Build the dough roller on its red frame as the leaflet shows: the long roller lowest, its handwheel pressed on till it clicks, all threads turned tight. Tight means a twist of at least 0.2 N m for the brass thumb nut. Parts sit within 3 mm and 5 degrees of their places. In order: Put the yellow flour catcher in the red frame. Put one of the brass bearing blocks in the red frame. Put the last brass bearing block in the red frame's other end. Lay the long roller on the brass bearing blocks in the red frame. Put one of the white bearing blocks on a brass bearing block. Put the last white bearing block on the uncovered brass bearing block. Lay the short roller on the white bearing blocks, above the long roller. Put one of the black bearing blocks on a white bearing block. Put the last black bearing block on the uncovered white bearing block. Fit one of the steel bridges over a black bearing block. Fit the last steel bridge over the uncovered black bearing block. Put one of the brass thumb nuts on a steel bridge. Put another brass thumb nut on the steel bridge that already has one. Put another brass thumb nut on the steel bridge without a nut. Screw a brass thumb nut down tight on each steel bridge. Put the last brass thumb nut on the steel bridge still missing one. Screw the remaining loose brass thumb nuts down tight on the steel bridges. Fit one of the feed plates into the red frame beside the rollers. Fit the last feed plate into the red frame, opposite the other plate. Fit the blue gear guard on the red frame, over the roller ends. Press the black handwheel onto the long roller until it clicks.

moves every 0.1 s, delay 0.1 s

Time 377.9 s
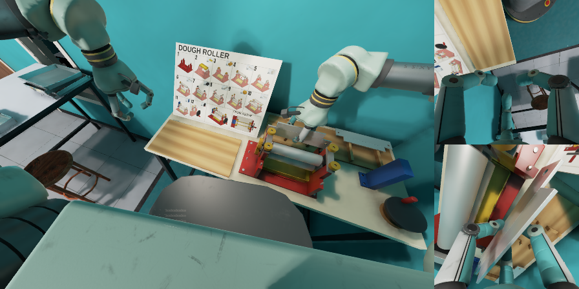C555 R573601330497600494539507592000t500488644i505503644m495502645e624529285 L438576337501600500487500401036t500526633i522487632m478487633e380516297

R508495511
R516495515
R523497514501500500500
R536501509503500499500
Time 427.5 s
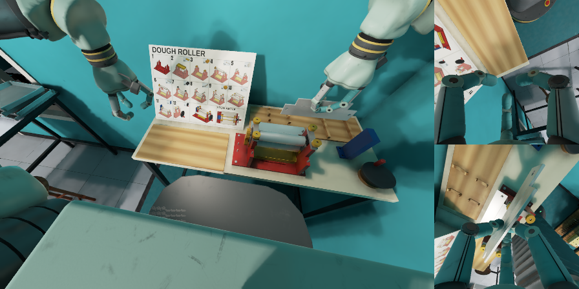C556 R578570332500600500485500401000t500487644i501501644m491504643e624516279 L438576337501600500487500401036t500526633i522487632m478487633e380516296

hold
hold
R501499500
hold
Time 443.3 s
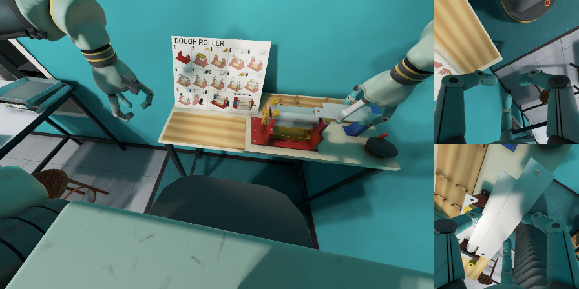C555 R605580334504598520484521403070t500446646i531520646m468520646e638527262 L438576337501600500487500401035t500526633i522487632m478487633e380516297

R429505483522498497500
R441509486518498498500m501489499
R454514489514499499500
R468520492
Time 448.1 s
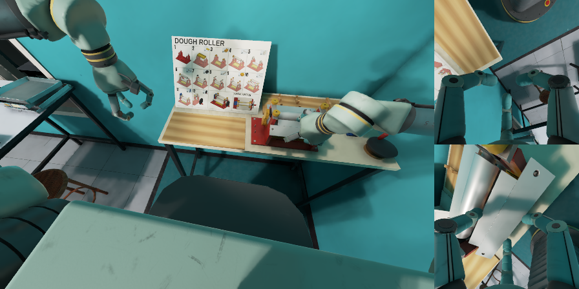C555 R577602334506588548488548413071t500446646i531520646m467521646e635540273 L438576337501600500487500401035t500526633i522487632m478487633e380516297

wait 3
R500499499
hold
hold
Rt500509499i498495499m501495499
R500499499t500501500i499500500m501500500
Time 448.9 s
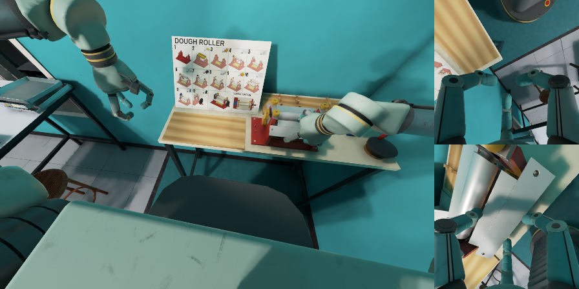C555 R577603334506588548488548413071t500446646i531520646m467521646e635540274 L438576337501600500487500401035t500526633i522487632m478487633e380516297

Rt500499500i502501500m499501500
Rt500497500i503501500m497501500
hold
hold
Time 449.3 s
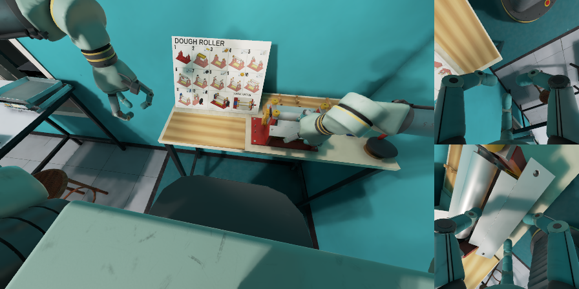C555 R577603334506588548488548413075t500444646i532522646m466523646e635540274 L438576337501600500487500401035t500526633i522487632m478487633e380516297

hold
R501497499t500498500
R500490494
R499480490t500497500
R498469486t500498500
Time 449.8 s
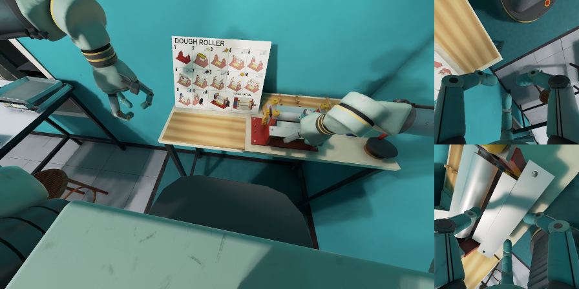C555 R577602334506588548488548413077t500443646i533522646m465523646e635540273 L438576337501600500487500401035t500526633i522487632m478487633e380516297

R499462485498500500500t500506501i508501501m494501501
R500456493490500501500
R502453503481500502500t500506500e488462507
R503452517472500503500t500504500e478460521
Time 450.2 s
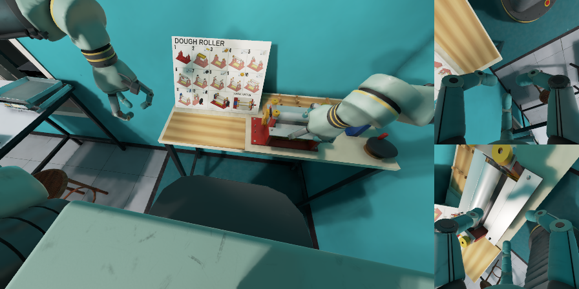C555 R577590330506589544487545411081t500447647i540523647m460523647e636534271 L438576337501600500487500401035t500526633i522487632m478487633e380516297

R502453525468500504500t500504500
R501458526470500505500i495498499m505498499
R500466522475500504500i500501500m500500499
R501475515483500503500i501501500m499501500
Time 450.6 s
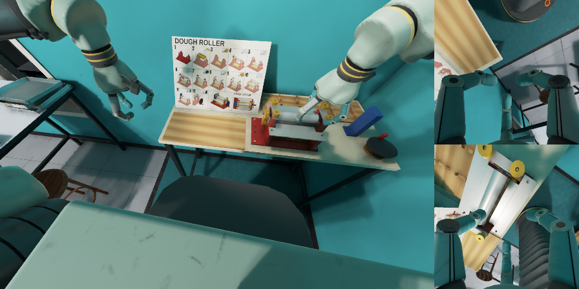C555 R578577337502599513486514402076t500452647i539522646m461523647e628522278 L438576337501600500487500401035t500526633i522487632m478487633e380516297

R501484509489500502500
R501490504
hold
hold
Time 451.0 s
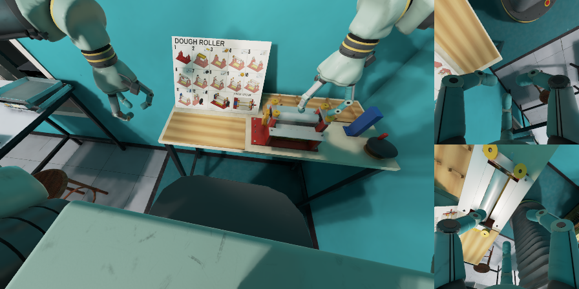C555 R578572340500600501486501401079t500452647i541524647m459524647e622517283 L438576337501600500487500401035t500526633i522487632m478487633e380516297

hold
R500499499500500500500
hold
hold
R501499499
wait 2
B503500497
B512498488
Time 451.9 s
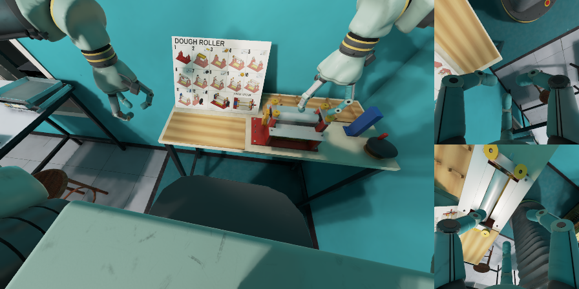C555 R578572340500600500486500401079t500452647i541524647m459524647e621517284 L438576337501600500487500401035t500526633i522487632m478487633e380516297

B524495475
B536493463
B544491455
B549490451
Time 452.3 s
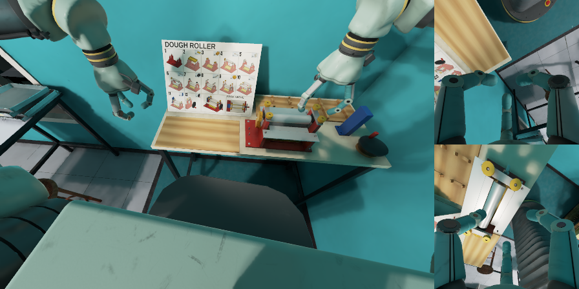C555 R579572341500600501486501401079t500452647i541524647m459524647e622517286 L439576339501600501487501401036t500526633i522487632m478487633e381516299

B548490451
B542492456
B532493466
B520496479
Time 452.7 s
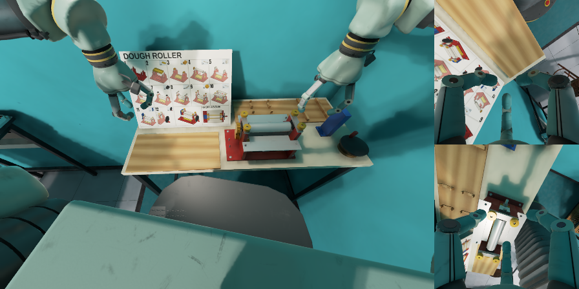C556 R578573339500600500486500401079t500452647i541524647m459524647e621517282 L438577337501600499487500401035t500526633i522487632m478487633e379516295

hold
hold
hold
hold
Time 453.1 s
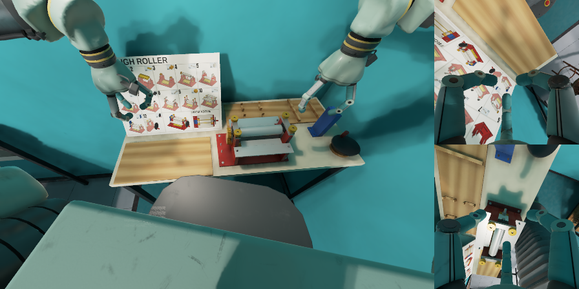C556 R578572339500600500486500401079t500452647i541524647m459524647e621517282 L438576336501600500487500401035t500526633i522487632m478487633e379516295

hold
hold
hold
hold
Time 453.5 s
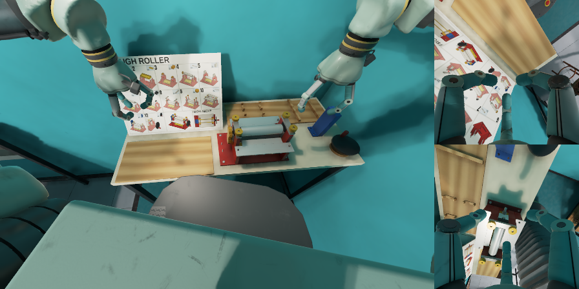C555 R578572340500600500486500401079t500452647i541524647m459524647e621517284 L438576338501600500487500401035t500526633i522487632m478487633e380516297

hold
hold
R500499499
hold
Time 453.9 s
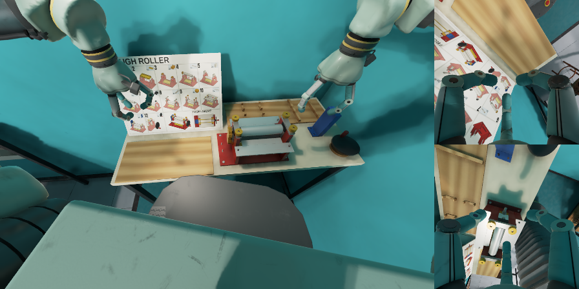C555 R578572340500600500486500401079t500452647i541524647m459524647e622517284 L438576337501600500487500401035t500526633i522487632m478487633e380516297

hold
R505500501500493500500
R510501503500485500500
R518502507500473500500
